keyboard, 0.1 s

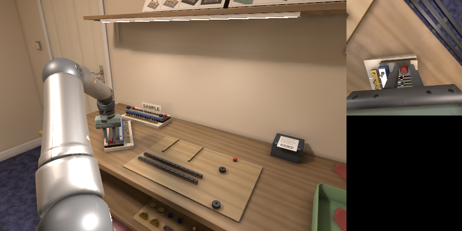R -299 488 874, 0 100 0, -97 0 -24, 25. Base. Camera 1343, 0 38 92, 100 0 0

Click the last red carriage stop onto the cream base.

> d5 r13 s1 q1
